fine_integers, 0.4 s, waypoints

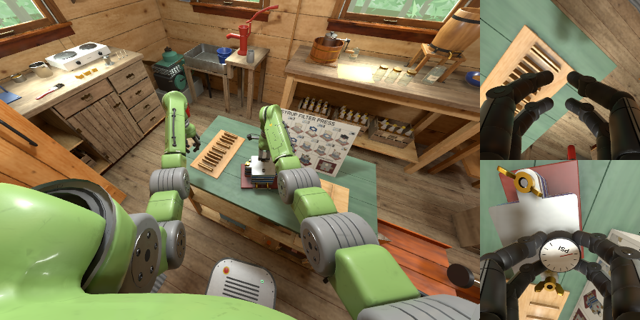R 643 28 167, -1 0 -100, 99 12 -1, 27, tips 19 -22 146, 18 22 146, -18 22 146, -18 -22 146. L 564 382 220, 0 0 -100, -46 89 0, 14, tips 18 15 146, 18 -15 146, -18 -15 147, -18 15 147. Base. Camera 108 20 834, 58 14 -80, 24 -97 0
64267,2789,16671,-20881,-23441,88,2743,1876,-2158,14582,1842,2186,14603,-1842,2196,14593,-1842,-2154,14582,56363,38181,21955,-7382,30533,-18,1426,1848,1497,14627,1842,-1528,14648,-1842,-1537,14670,-1842,1463,14670,0,0,0

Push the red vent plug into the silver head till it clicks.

64302,2787,16846,-20980,-23424,1,1527,1883,-2267,14583,1842,2297,14608,-1842,2304,14597,-1842,-2265,14584,56341,38173,21972,-7381,30531,-17,1430,1849,1436,14627,1842,-1599,14702,-1842,-1513,14662,-1842,1450,14599,-10,1,3
